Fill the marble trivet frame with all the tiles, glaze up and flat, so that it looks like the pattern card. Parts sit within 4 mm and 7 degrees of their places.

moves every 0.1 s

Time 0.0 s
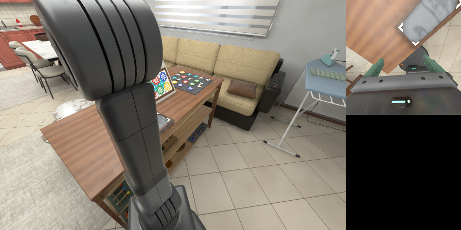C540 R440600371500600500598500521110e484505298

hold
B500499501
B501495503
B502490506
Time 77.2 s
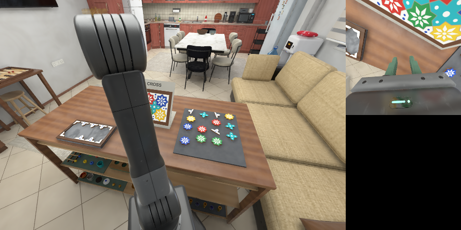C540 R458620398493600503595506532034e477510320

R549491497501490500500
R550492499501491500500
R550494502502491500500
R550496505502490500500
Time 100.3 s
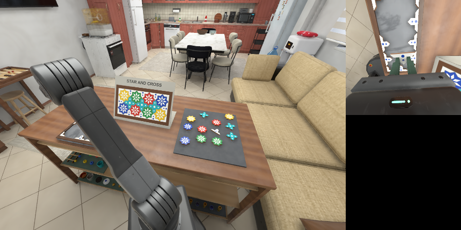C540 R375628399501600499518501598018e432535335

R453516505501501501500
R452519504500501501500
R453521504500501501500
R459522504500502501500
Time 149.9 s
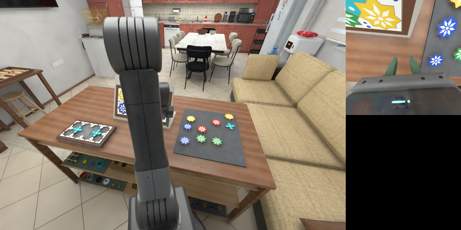C540 R492633395500600500600500492034e486512328

R553497503500498499500
R553498504501498499500
R553499505500498499500
R553499506500498500500
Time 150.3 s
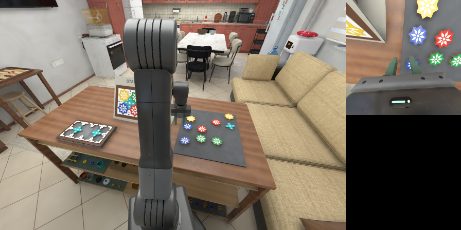C540 R516633397500600500600500495034e494513331

R553499506500498500500
R552500507500498499500
R552500507500498499500
R552500508500498499500
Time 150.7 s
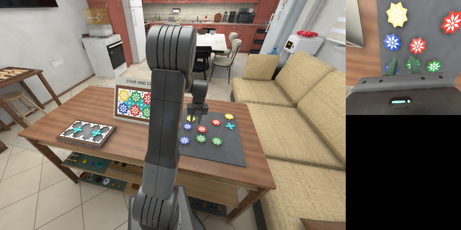C540 R539633400499600500600501498034e504517336

R552501509500498499500
R551502511500498499500
R551502511
R551504512501498499500
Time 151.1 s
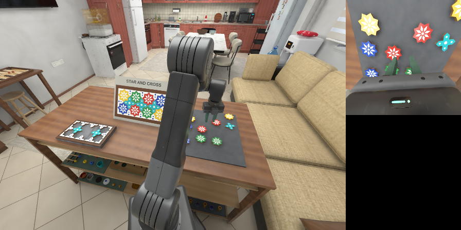C540 R562634405499600500600501501034e516523344

R550508512
R550512513500498500500
R548514514500498500500
R542515513500498499500
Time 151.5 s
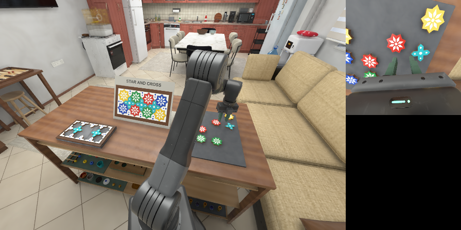C540 R585639411499600500600501504034e529534352

R534515511500498499500
R524512508
R516509505501499499500
R508504502
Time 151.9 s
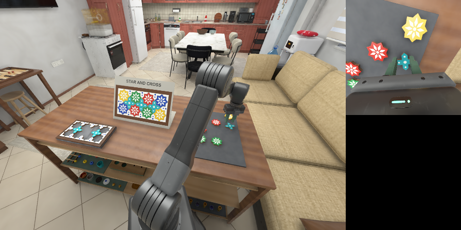C540 R596645415500600500600500507034e537543357

hold
R499499499500500500500
hold
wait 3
R498499499
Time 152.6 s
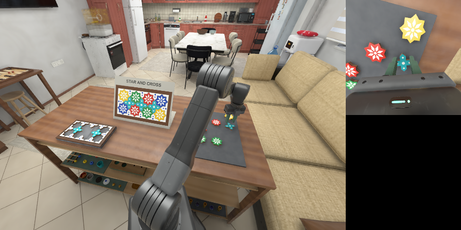C540 R597645415500600500600500507034e538544358

R497499500
hold
hold
hold
R500504498
